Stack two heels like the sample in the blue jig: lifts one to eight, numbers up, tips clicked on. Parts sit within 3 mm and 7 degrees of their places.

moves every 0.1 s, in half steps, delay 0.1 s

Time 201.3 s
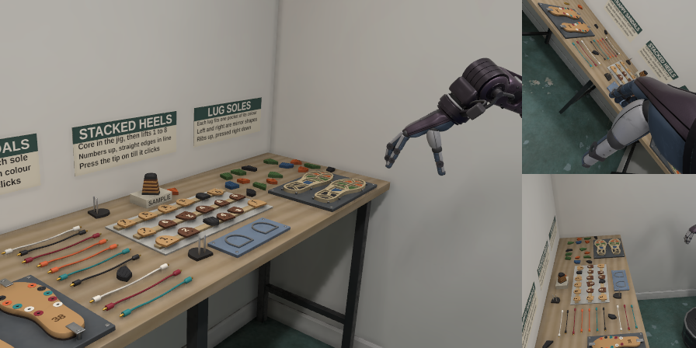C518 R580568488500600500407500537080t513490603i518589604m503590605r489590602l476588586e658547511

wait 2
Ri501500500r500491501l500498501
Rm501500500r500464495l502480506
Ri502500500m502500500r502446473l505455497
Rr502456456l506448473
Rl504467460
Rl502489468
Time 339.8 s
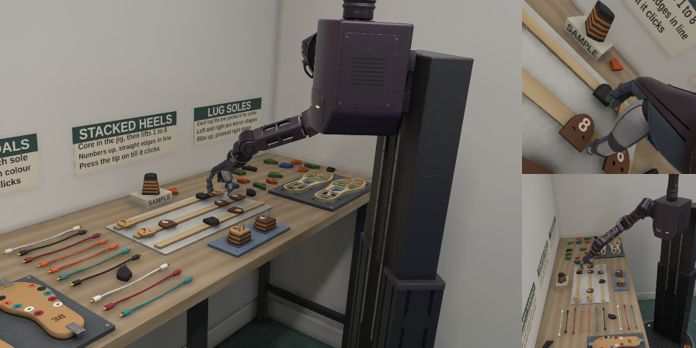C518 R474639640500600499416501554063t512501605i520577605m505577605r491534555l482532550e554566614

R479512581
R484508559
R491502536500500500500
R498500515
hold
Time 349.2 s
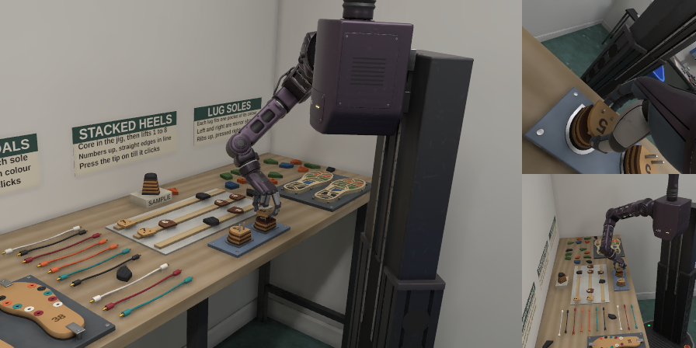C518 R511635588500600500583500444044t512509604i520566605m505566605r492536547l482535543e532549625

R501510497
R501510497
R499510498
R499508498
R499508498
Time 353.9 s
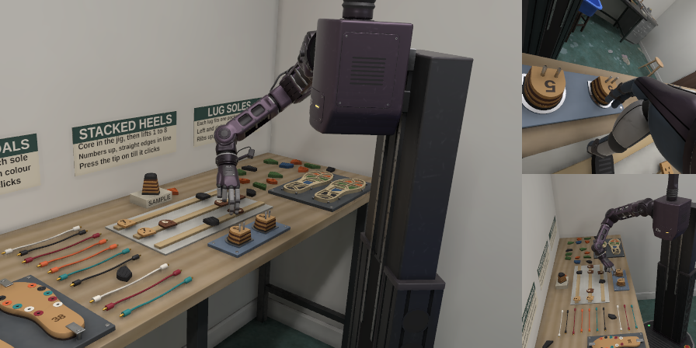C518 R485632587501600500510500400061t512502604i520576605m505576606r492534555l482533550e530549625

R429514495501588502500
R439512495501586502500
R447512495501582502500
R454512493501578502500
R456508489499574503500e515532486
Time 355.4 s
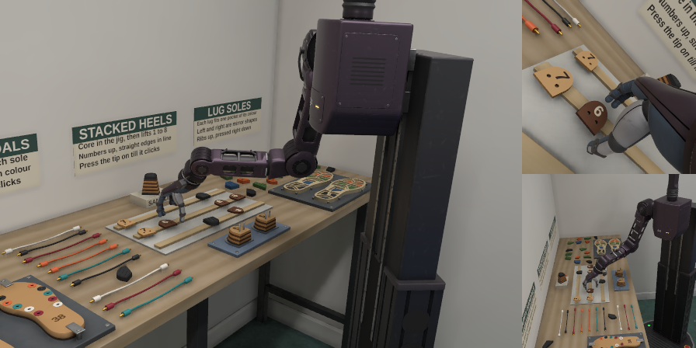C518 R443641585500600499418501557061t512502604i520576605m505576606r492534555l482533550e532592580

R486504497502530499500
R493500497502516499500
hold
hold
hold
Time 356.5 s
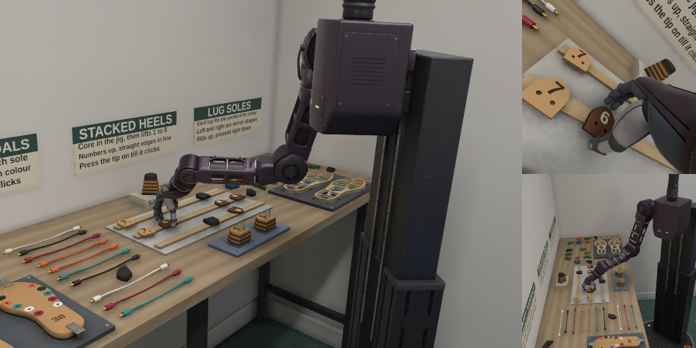C518 R440645585500600500430500572051t513507605i520571605m505571606r492534555l482533550e525593569

Rt500504500i500495500m500494500
Rt500504500i500495500m500494500
Rt500499500i500495500m500500499
Rt500502500i500499500m500498499
Rt500508500i499499500m500497499r500500499l500500499
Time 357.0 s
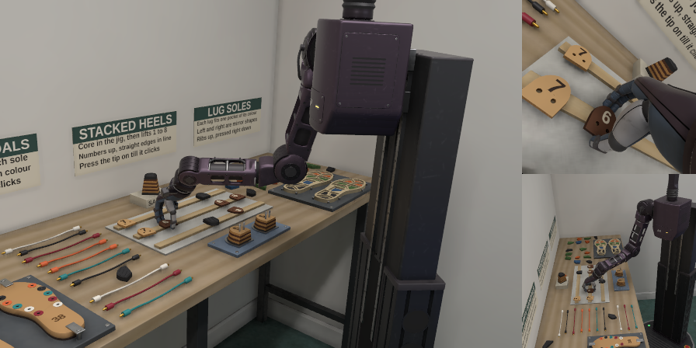C518 R440646585500600500430500572045t513508605i520565605m505566605r492534555l482533550e525593569

Rt501514499i499497500m500494499r500500497l501500498
Rt501514499i499495500m500494499
R499494498t501513498i500493499m500493498l501500498
R499482498m500492499r500500498l500500498
R513470494500498500500r500500498
R542464484500496500500i499494499r500500498l500500498
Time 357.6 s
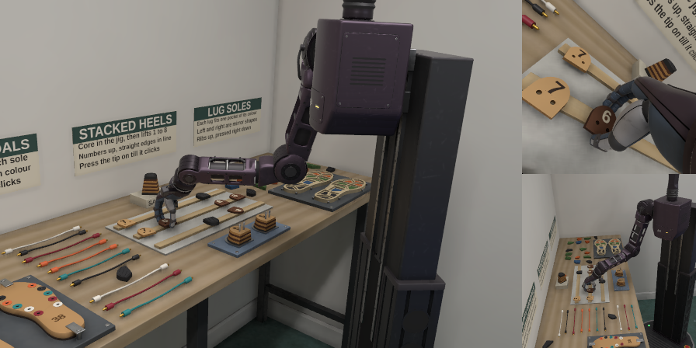C518 R440644585500600500430500572042t513510604i520565606m505566605r492534552l483533547e525593569

R569464472500494500500
R588468464500492500500m500493498r500500498l500501498
R598472461500492500500e596500504
R601476459500490500500
R601476459502490499500r500501498l500501498
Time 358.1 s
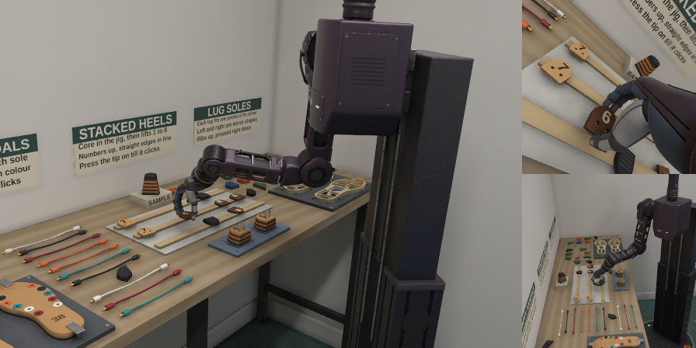C518 R461634577499600500426499567042t513510604i520565605m505565605r492534549l482534545e549594570

R601478459501492497500
R598482461499492498500
R592490462499492498500
R577498469500492500500r499501499e578466497
R554502476500494500500e554474500
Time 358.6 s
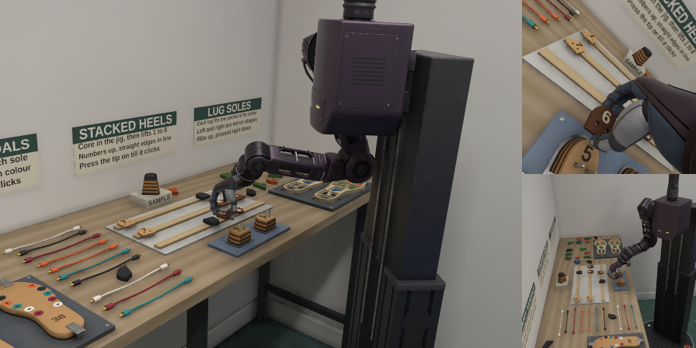C518 R485630568500600500421500561042t513510604i520565605m505565605r492534548l482535543e570589567

R529504487e531484500
R512504493
hold
hold
hold
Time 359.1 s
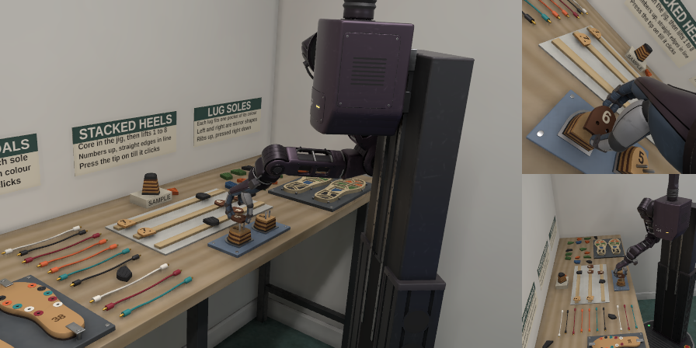C518 R493630565500600500419500559042t513510604i520565605m505565605r491535547l482535543e578585567

hold
R498504497
R498508497
R500510496
R499510498
R499510498
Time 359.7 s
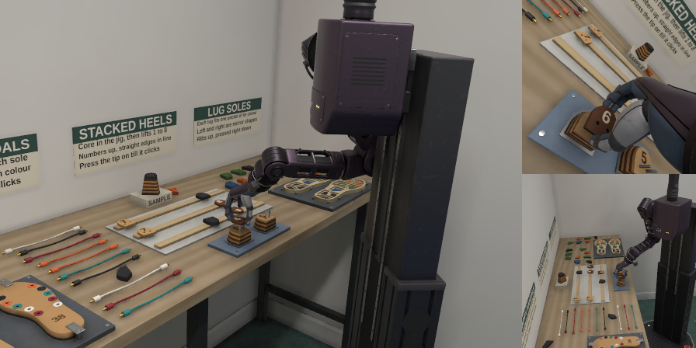C518 R493632564500600500419500559042t513510604i520565605m505565605r491535547l482535543e578585567

R499510498
R499510498
R499510498
R499510498e496500512
R499510498e494500520
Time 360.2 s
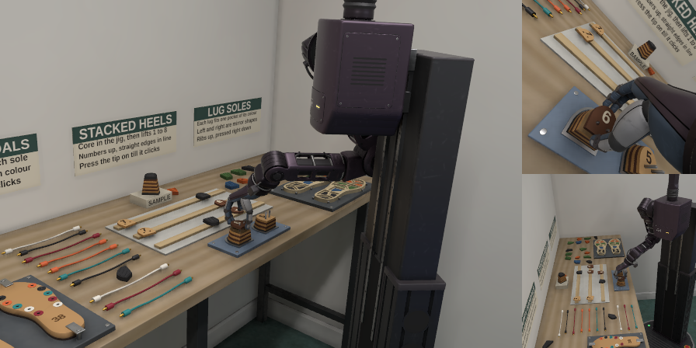C518 R493635565500600500420500559042t513510604i520565605m505565605r491535547l482535543e578585566

R499510498e494500520
R498510497e493500516
R498510497e494500518
R501508497e493498516
Rt499514498r500501500
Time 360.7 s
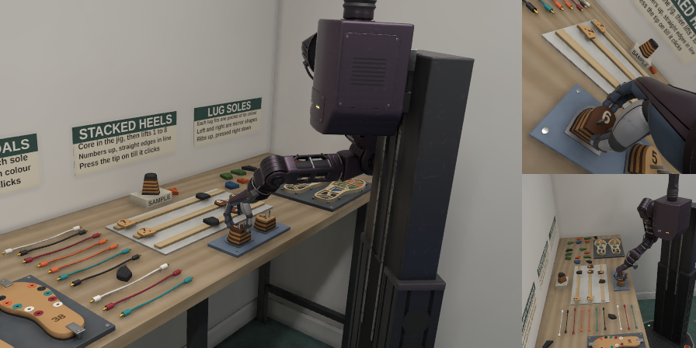C518 R493638564500600500420500559042t513510604i520565605m505565605r491535547l482535543e576585572

R499502498
hold
hold
Rt501513499
hold
hold
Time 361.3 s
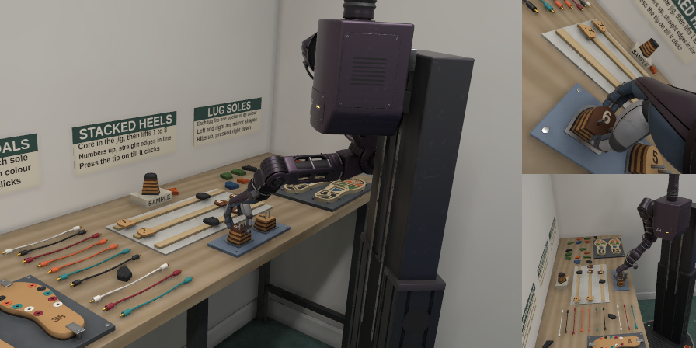C518 R493638564500600500420500559042t512510604i520565605m505565605r491536547l482535543e576585572

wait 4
Rt501507500i500497500m500496499
Rt500501500i500499500m500499500
Rt500498500i500502500m500502500
Rt500496500i500504500m500504500
Rt500492500i500511500m500511500r500500501l500500501
Rt500492500m500510500r500500503l500499503
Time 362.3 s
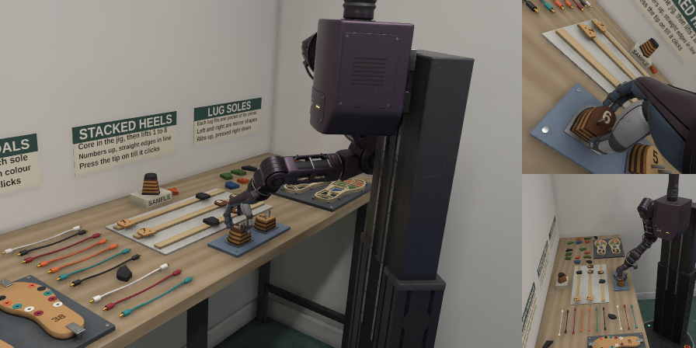C518 R493638564500600500419500559048t512507605i520568605m505568605r491536547l482535543e576585572

Rt501496500m500507500r500499503
Rt501500500m500502500r500498505l501498504
Rr500499504l500500503
Rr500500503
R499494498r500500502l500500501
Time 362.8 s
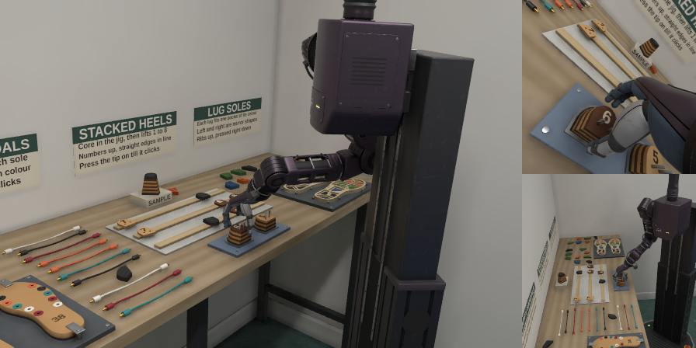C518 R493638564500600500419500559062t513502605i520576605m505577605r491534553l482533548e576585572

R499482498r500500502l500500501
R499470506
R497462523r500500501l501500501
R495466550
R494484579500498500500
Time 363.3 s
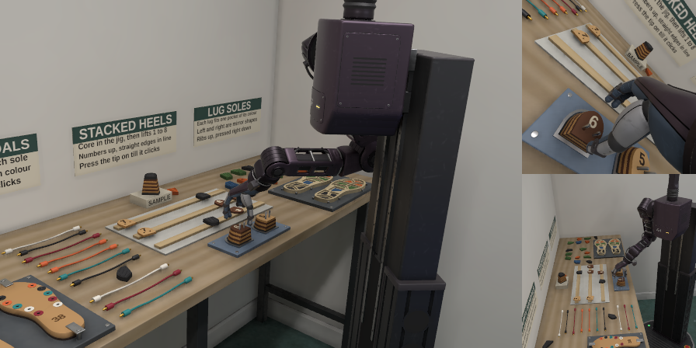C518 R492630570500600500420500559062t513502605i520576605m505577605r492534555l482533549e576583577

R490500595500496500500e495468580
R490510602l500499501e493462580
R491514600e492462568
R493516600502498499500
R492516599
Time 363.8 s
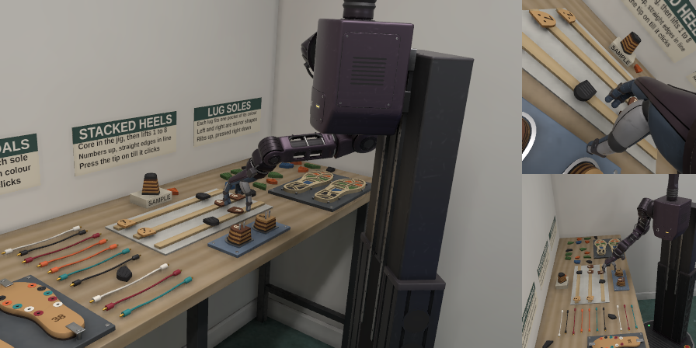C518 R491632594500600499418500558062t513502605i520576605m505577605r492534555l482532550e575576593

R492518601500498500500
R491518600501498502500
R491518600
R491516600502498499500e467462553
R492516599502496499500
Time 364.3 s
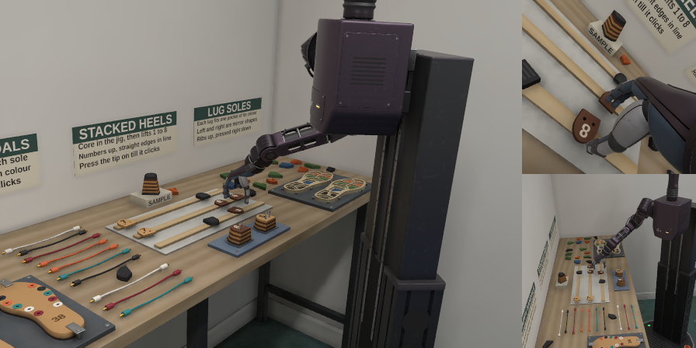C518 R489637622500600500417500556062t513502605i520576605m505577605r492534555l482532550e571567607

R492516594
R492516587500498500500
R495512571
R495506550
R498502527
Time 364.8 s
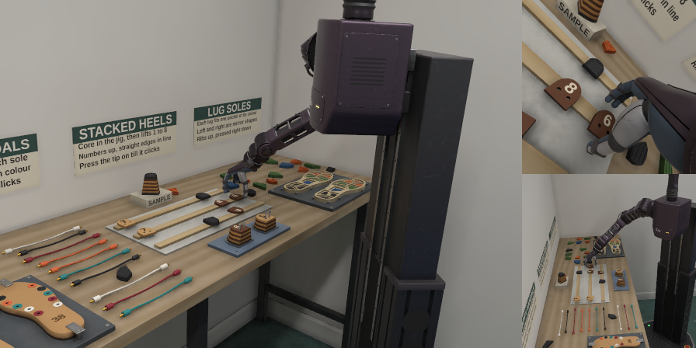C518 R487641645500600499416500554062t513502605i520576605m505577605r492534555l482532550e560558619

hold
hold
hold
hold
R501514497500504500500t500505500i499495500m500495500
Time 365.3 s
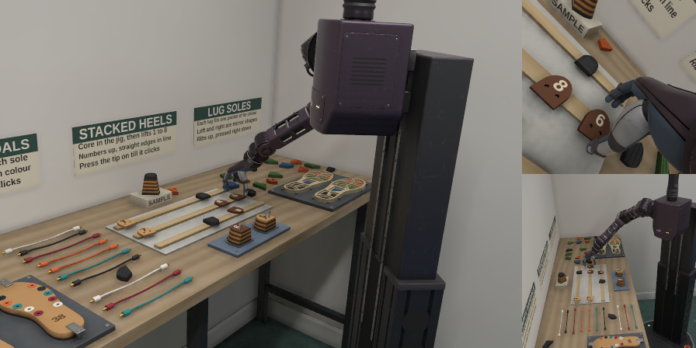C518 R487642647500600500416500554062t513502605i520576605m505577605r492534555l482532550e557556620

R502526496500508500500
R502520496m500495500
Rt500504500i500495500m500495500
R499500498t500504500m500495500
Rt500504500i500495500m500495500
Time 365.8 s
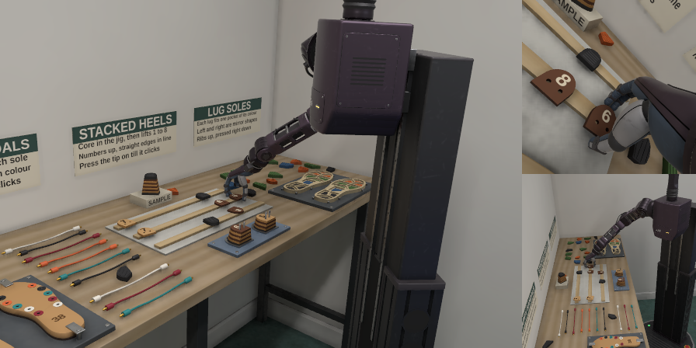C518 R487646647500600500418500557049t513508605i520570605m505570606r492534555l482532550e557560618

Rt500504500i500495500m500495500
Rt500499500i500495500m500495500
Rt500503500i500499500m500499500
Rt500509499i500499499m500498499r500500499l500501499
Rt501515498i500497499m500497498r500500497l501500498
R501498497m500495498
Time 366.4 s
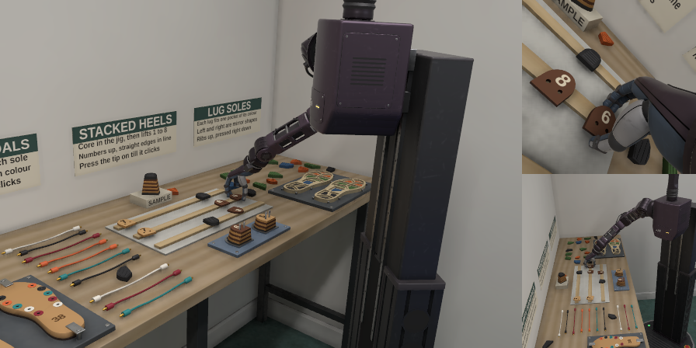C518 R487646647500600500418500557044t513509605i520566605m505566606r492534555l482533550e557560618

R501488497i499493500m500492499l501500498
R500476493t500511499i499492500m500492499r500500498l501500498
R509468469r500500498
R520464445500502500500t500512499r500500498l500500498
R531468425
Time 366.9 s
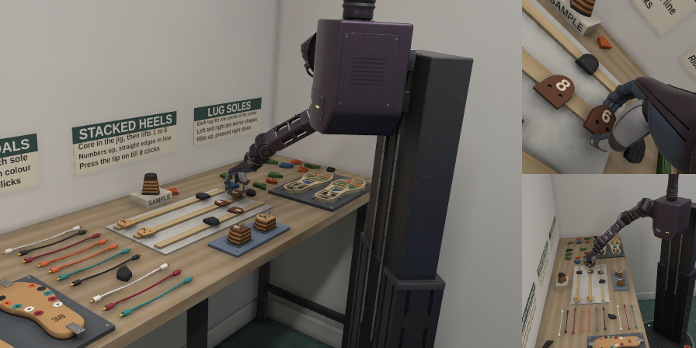C518 R488641645500600500418500557042t513511604i520566606m505566605r492534551l483533547e561558618

R534474411i499494499r500500498l500500498e564510463
R536478405e560514456
R535480404e558514453
R535480404500502500500r500501498l500501499e554514450
R535480404e550512448
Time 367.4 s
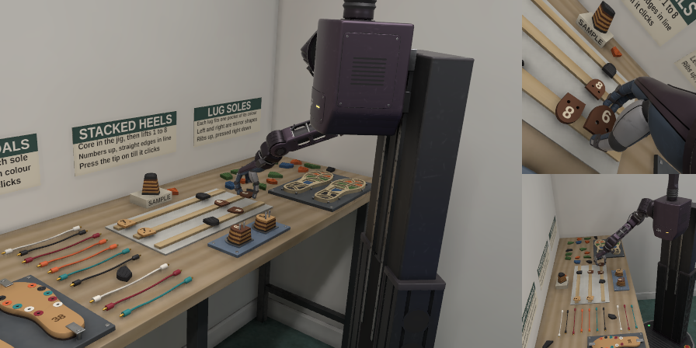C518 R497634622500600500419500558042t513510604i520566605m505565605r492534549l482533544e578562607

R536482405
R536484405
R533490412
R528498419
R520504441500502500500
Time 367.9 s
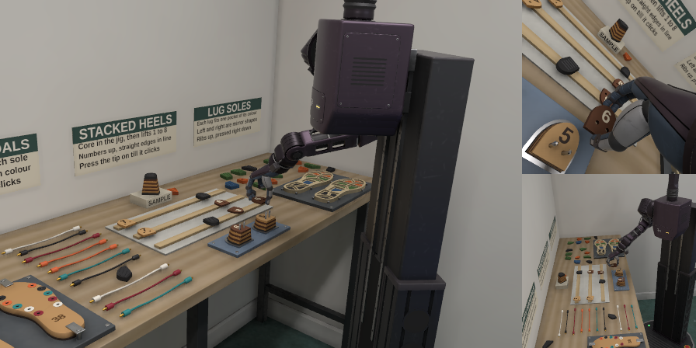C518 R508630596500600500419500559042t513510604i520566605m505565605r492535548l482534544e592566587

R511504465e510504475
R503502482499500498500e504498495
Re499498503
hold
R499500498
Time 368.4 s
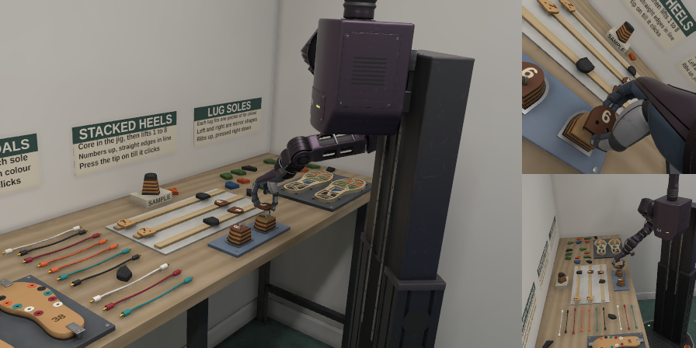C518 R510630589500600500419500559042t513510604i520566605m505565605r492535548l482534544e594566583

hold
R501504497
R501508497
R501510497t502513498r500501499l500501499
R499510498
R499510498
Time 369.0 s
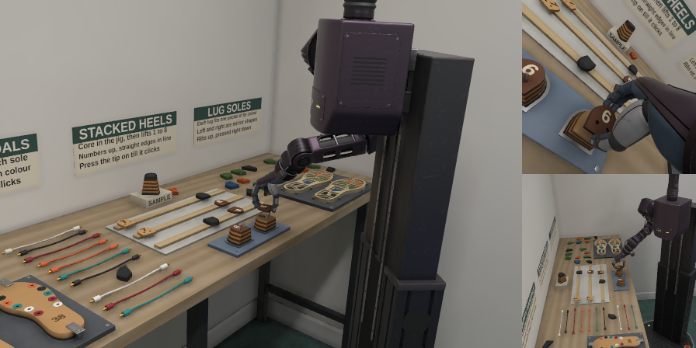C518 R511632589500600500419500559042t513510604i520566605m505565605r492535548l482534543e594567583

R498510497
R498510497
R499510498
R499510498t499513499
R499510498
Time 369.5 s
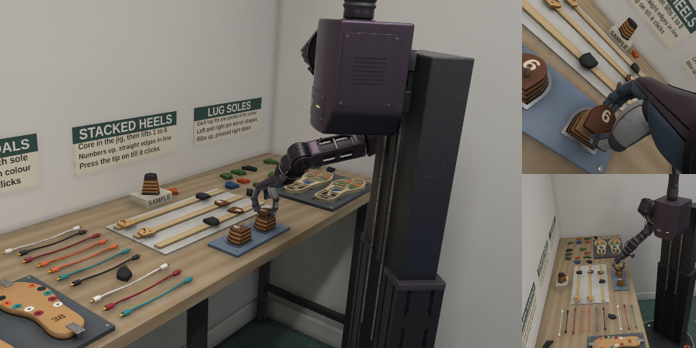C518 R511634589500600500419500559042t514511604i520566605m505566605r492536547l482535543e593568582

R499510498
R499510498
R499510498
R499508498
hold
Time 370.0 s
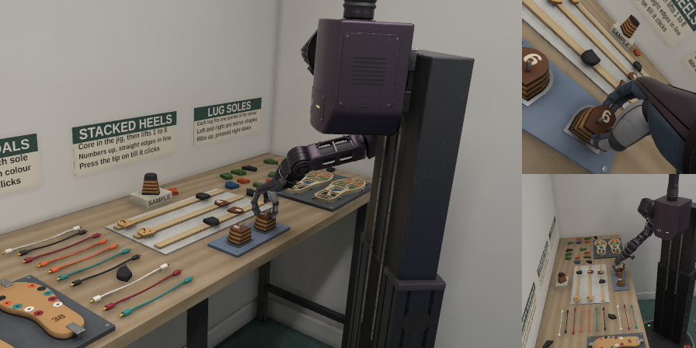C518 R511637589500600500419500559042t513511605i520566605m505566605r492536547l482535543e593569581

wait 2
Rt500506499i500497499m500497499
Rt501500500i500499500m500499500
Rt500498500i500502500m500502500
Rt500496500i500504500m500504500
Rt499492500i500510500m500510500r500500501l500500501
Rr500497503l500499504
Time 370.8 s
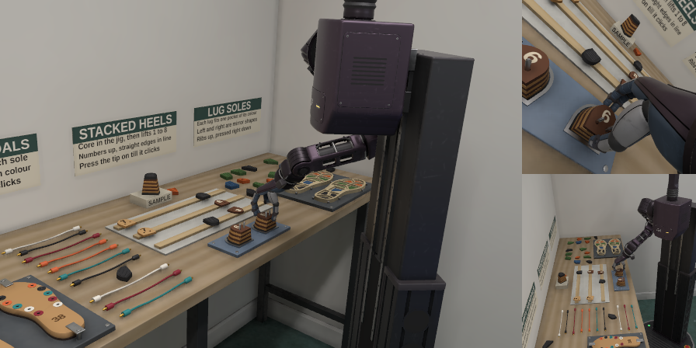C518 R511638589500600500419500559047t513508605i520568605m505568606r492536547l482535543e593569580

R496500498t500496500i500505500r500498505
Rt500499500m500501500r500499503l500499502
Rt500501500r500500502l501498503
R499500498r500501503l501499503
R499494498l501499502
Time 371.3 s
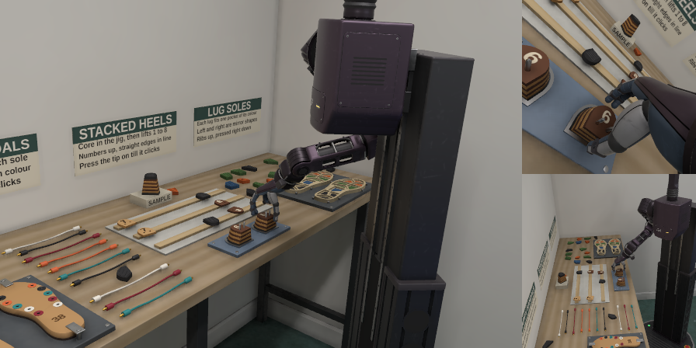C518 R511638589500600500419500559060t513502605i520576605m505576606r492534552l482532547e593569581

R499482498r500501503l500500501
R488470496r500500502l500500501
R470460490500502500500
R443466483500504500500e461534512
R416484479500504500500e430560505
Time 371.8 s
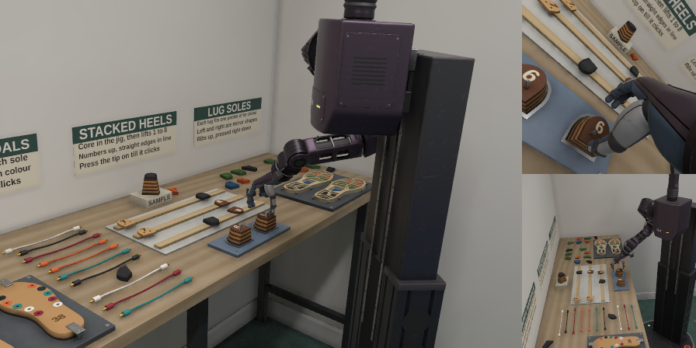C518 R507631588500600500420500560060t513503605i520576605m505575606r492534555l482532550e592569582

R400502475500506500500e409572493
R396512472500506500500
R397516474500506500500
R399516473500506500500
R399516473500506500500
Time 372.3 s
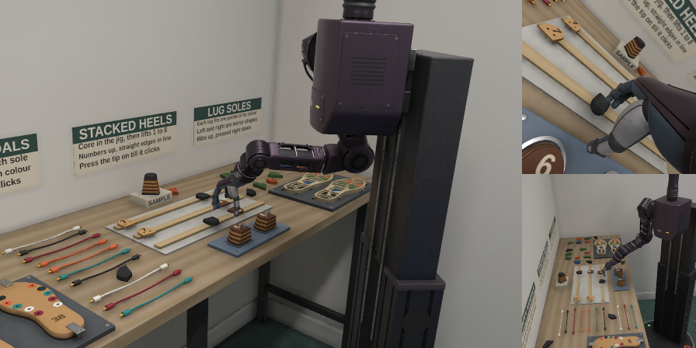C518 R481633582500600500423500564060t513503605i520576605m505575606r492534555l482532550e569586579

R399516473501506502500
R399516473501506502500e399522473
R400516475500506500500e398514476
R400518475500506500500
R400518475500506500500
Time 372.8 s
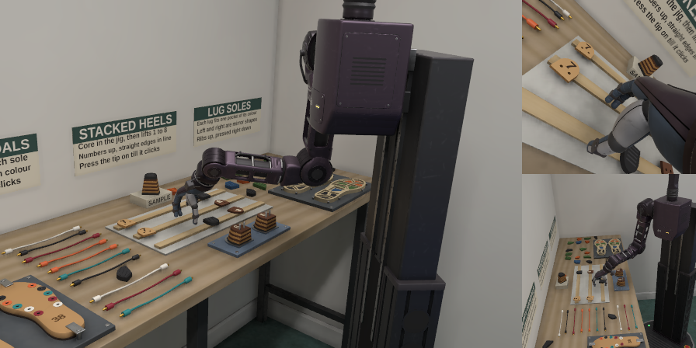C518 R453637575500600500427500569060t513503605i520576605m505575606r492534555l482532550e541594571

R404516474
R412514474501504502500
R430510482501504502500
R454506486
R477502493500502500500
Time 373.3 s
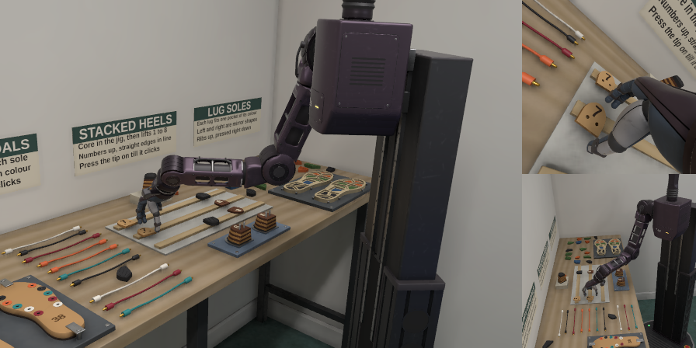C518 R430642569500600500430500571060t513503605i520576605m505575606r492534555l482532550e514592562

hold
hold
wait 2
R501500497
R501502497t500505500i500495500m500495500
R501514497
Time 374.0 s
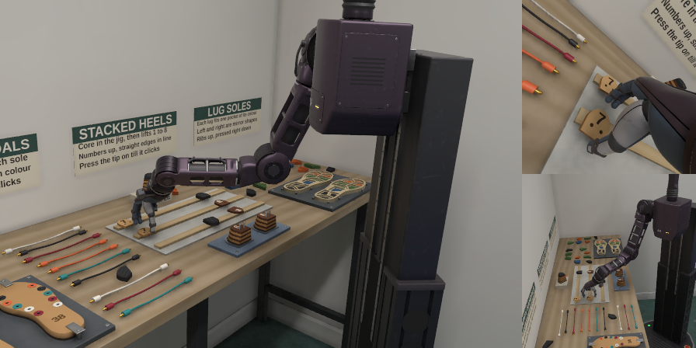C518 R429642569501600500431500572060t513503605i520576605m505575606r492534555l482532550e513591561

R502524499i500495500m500495500
R502520499t500504500i500495500m500495500
Rt500504500i500495500m500495500
Rt500504500i500495500m500494500
Rt500504500i500495500m500494500
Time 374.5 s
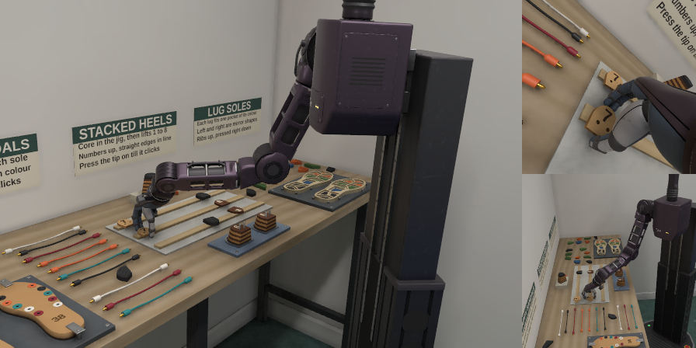C518 R429646569501600500431500572046t513509605i520568605m505568606r492534555l482532550e512591561

Rt500499500i500495500m500499499
Rt500501500i500499500m500498499
Rt500507500i500499500m500497499
Rt501513499i499497500m500494499r499500497l500501498
Rt501514498i499495499l501500498
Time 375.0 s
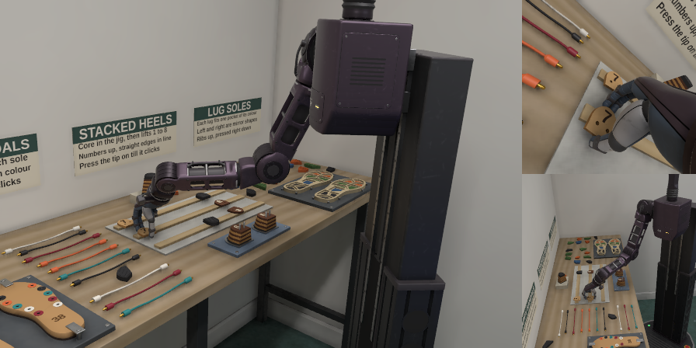C518 R429646569501600500431500572043t513509605i520565605m505565605r492534555l482532550e512591561

R499496498m500493498l501500498
R501486497t500513498i499493499m500492498r500500498l501500498
R506476499r500500498
R531468497500498500500r500500498l500500498
R560466494500494500500e562518521
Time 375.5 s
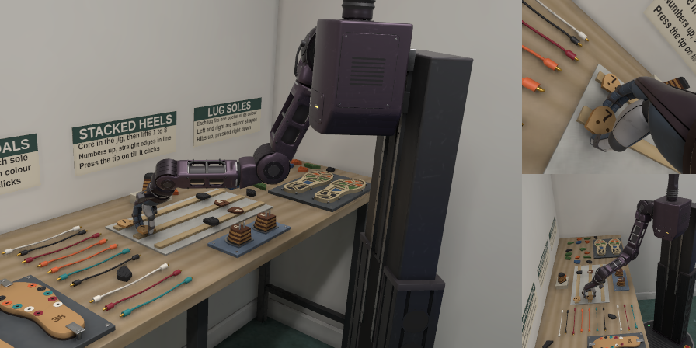C518 R429643569500600500431500572041t513511604i520565605m505565605r491534552l483533547e513591561

R585470493500494500500r500500498l500500498
R599474493500492500500
R604478493500492500500
R605480492500492500500r500501498l500501499
R602480491500492500500
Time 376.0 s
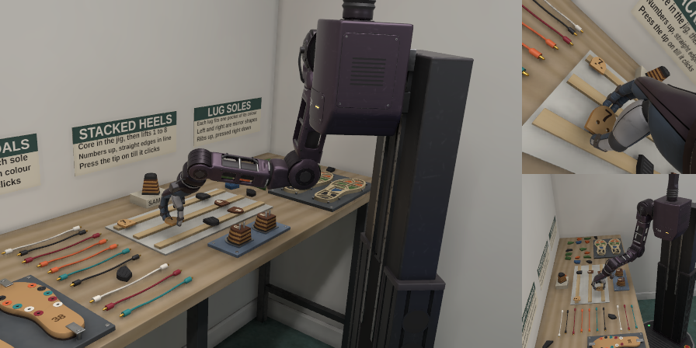C518 R453635568500600500426500567041t513511604i520565605m505565605r492534549l482533544e541596566

R602480491500492500500e600486521
R602482491502492499500e599478524
R602484491501492497500
R596490493499494498500
R585498493500494500500
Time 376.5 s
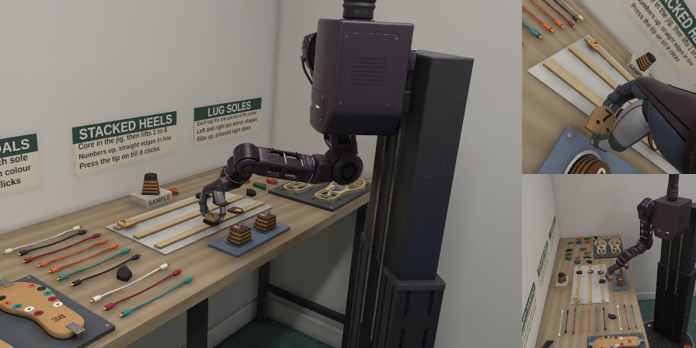C518 R478630566500600500421500562041t513511604i520565605m505565605r492535548l482534544e562591570

R561504493
R536504494500498500500
R515504498
hold
hold
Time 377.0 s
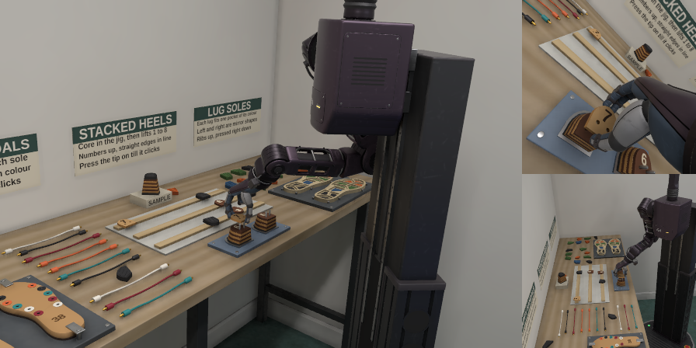C518 R493630565499600500420500559041t513511604i520565605m505565605r492535548l482534544e577585571

hold
hold
R500502496
R501506494502498499500
R500510496
R499510498
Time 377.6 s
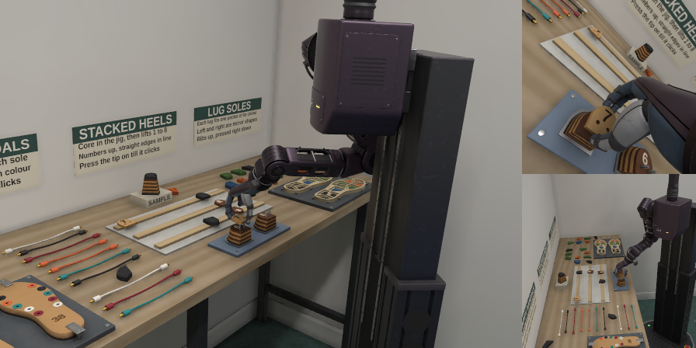C518 R493631564500600500419500559041t513511604i520565605m505565605r492535548l482534544e577585571

R499510498
R499510498
R499510498
R499510498e497500507
R499510498
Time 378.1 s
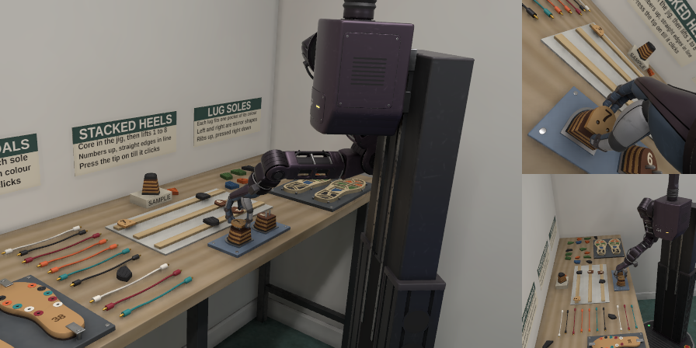C518 R493634565500600500419500559041t513511604i520565605m505565605r492535548l482534544e577585571

R499510498
R499510498
R499508498
R498504497
hold
